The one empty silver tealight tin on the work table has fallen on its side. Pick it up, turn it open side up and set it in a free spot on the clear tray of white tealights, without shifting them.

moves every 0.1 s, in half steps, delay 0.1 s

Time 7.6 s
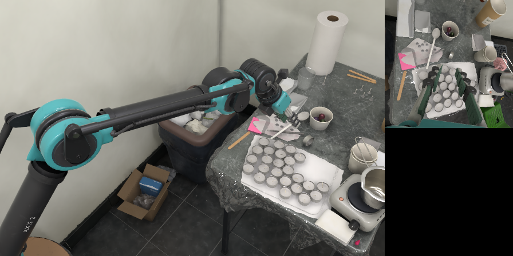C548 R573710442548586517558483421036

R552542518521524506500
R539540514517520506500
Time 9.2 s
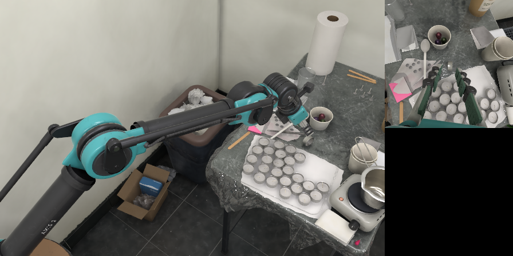C548 R584722446546586522542500409036

R498498500
R504510500500496500500
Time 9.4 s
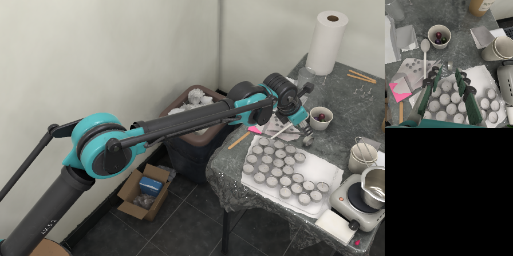C548 R584722446546586522543500410036

R512528499500492500500
R516540500500492500500
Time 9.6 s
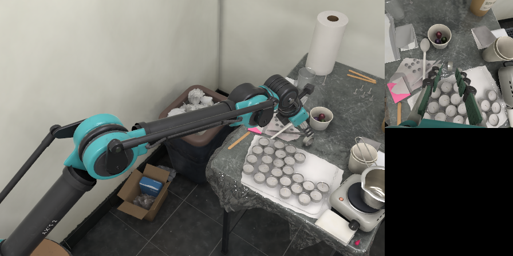C548 R585726446546586523545500411036

R514544504500492500500
R509540505
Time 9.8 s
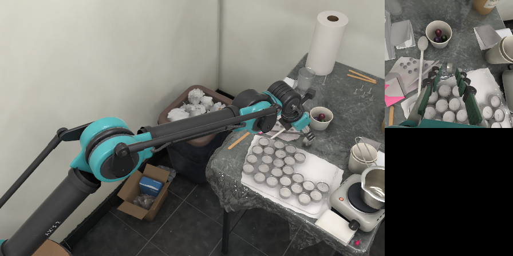C548 R587732446545586525548500412036

R506530503
R504518500
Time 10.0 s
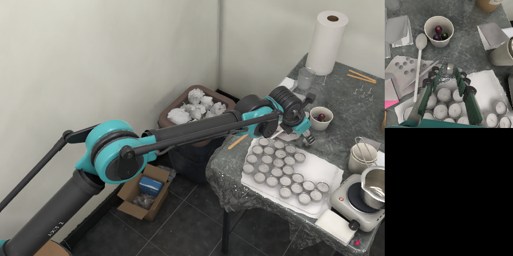C548 R588735447545586525548500412036

R502508500
R500502500
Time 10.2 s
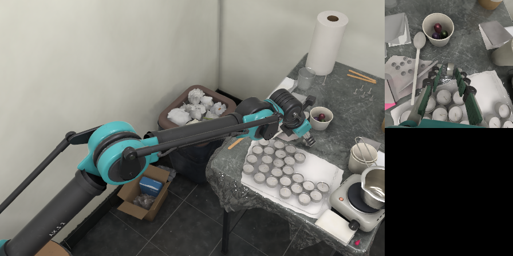C548 R589736447545586525548500412036

hold
R498496500500500498476
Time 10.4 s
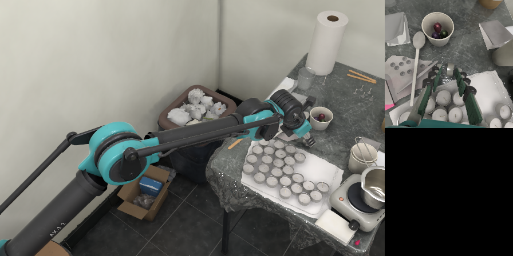C548 R589737447545586525548500412036

hold
hold
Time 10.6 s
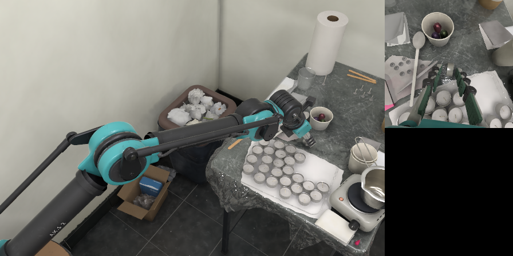C548 R589737447545586525548500412036

hold
hold
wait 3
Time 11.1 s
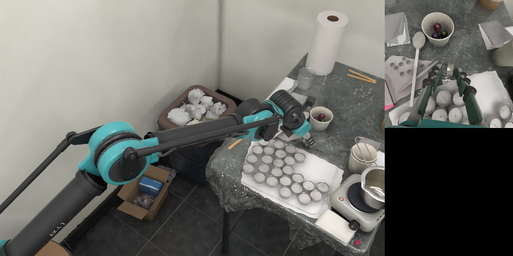C548 R589737447545586525548500412035

hold
hold
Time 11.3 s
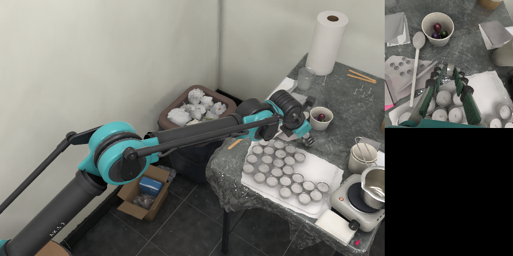C548 R589737447545586525548500412016

hold
hold
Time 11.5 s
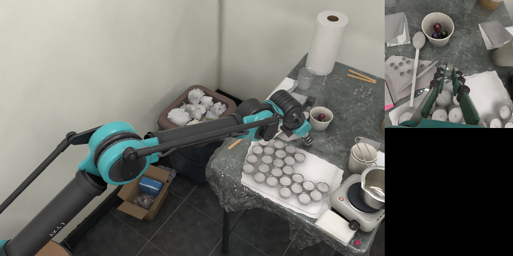C548 R589737447545586525548500412016

R496494500500506500500
R496492502500514500500
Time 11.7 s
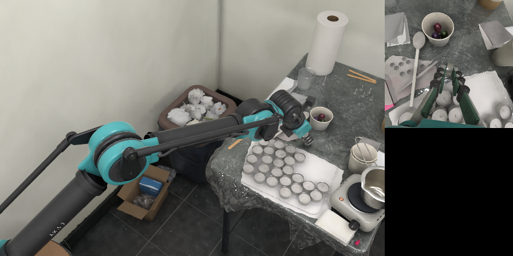C548 R589737447546586524545500411015

R496490504500524498500
R496490504498532496500
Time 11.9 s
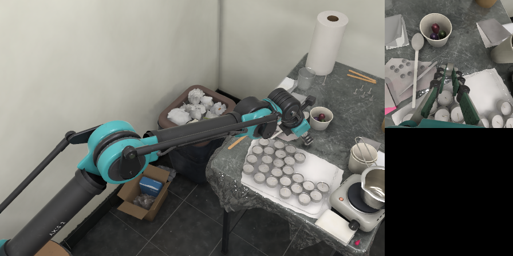C548 R588736447548585520539500408015

R495490506498536496500
R497490506500538496500
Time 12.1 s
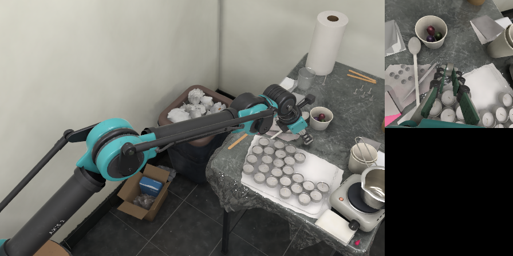C548 R588735448552585511522499402015

R499494508500536496500
R499496508498536496500
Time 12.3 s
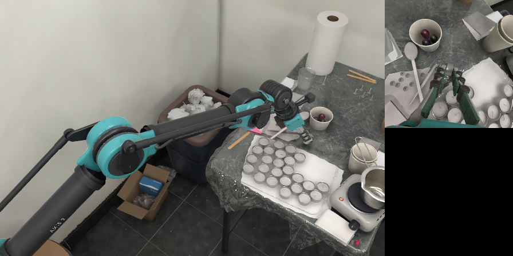C548 R588735448554584504508499400015

R497498508498536496500
R497500508500534496500
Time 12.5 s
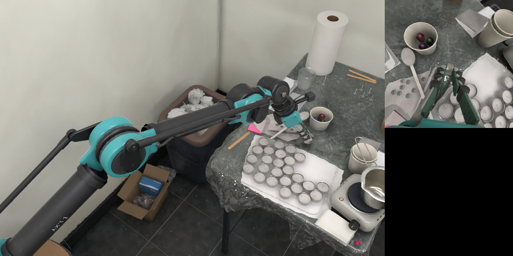C548 R588735449555583498498499400015

R499500506500536496500
R498500504500534496500
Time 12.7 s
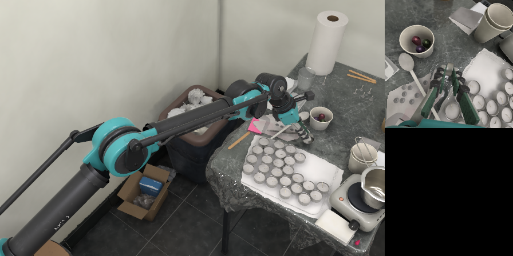C548 R589736450555583491484500401015

R496502504498526498500
R498502502498518498515
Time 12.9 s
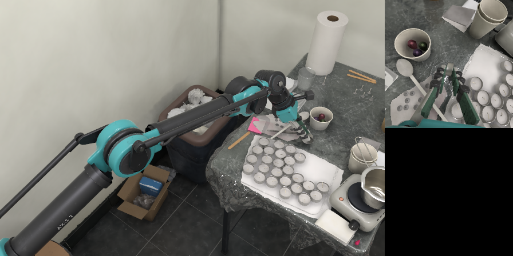C548 R588737450555582484472499404015

R498500502500510498500
R498496500
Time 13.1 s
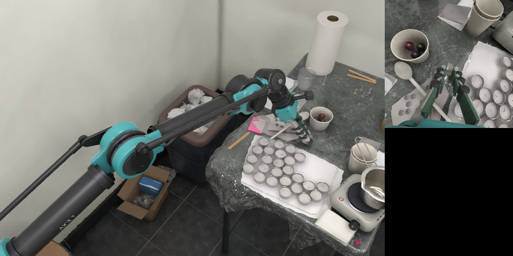C548 R588737450555582482470500405015

hold
R498496500500500500500
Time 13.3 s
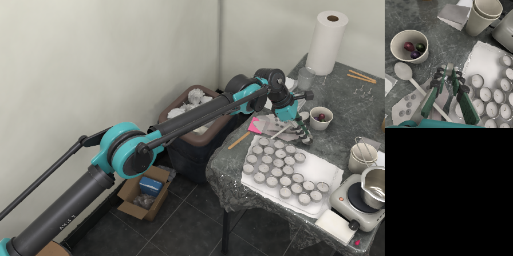C548 R588737450555582482470500405020

hold
hold
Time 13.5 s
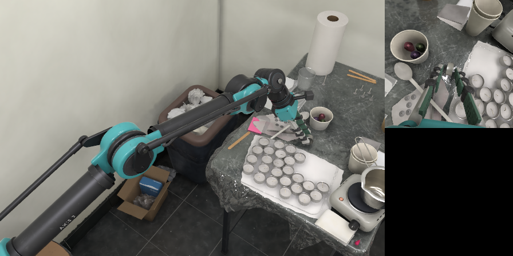C548 R588737451555582482469500405031

hold
R498494500
R498484500
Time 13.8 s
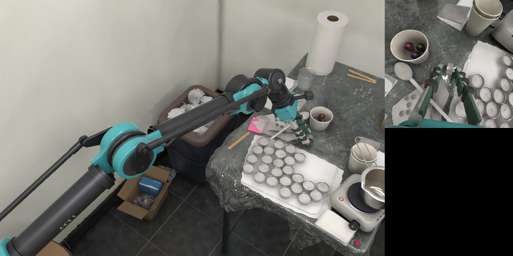C548 R588737451555582482469500405031

R498476500500498500500
R498476498500486500500
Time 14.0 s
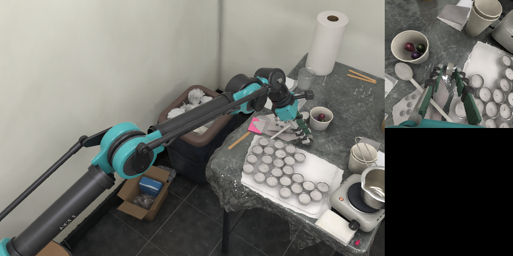C548 R588735451555582482470500405031

R498482496500472500525
R496486496500466500500
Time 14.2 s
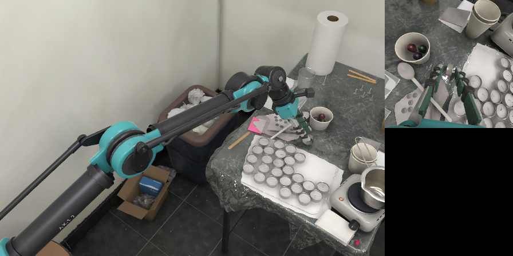C548 R589733450556582488480499402031

R496486496500466498500
R496486496502464498500
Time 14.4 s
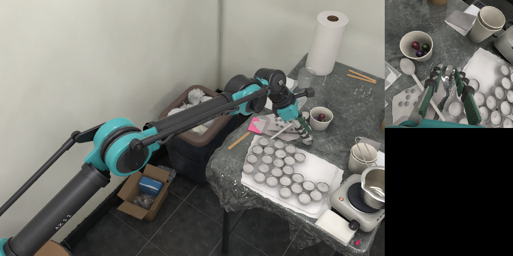C548 R588733450557582494490499401032

R496488496502464500500
R499488494500464500500
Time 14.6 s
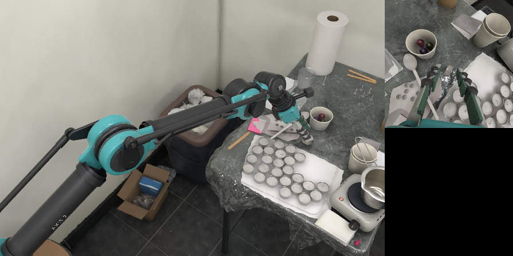C548 R588731449558582504507500400055

R498488496500464500500
R496488496502466500500
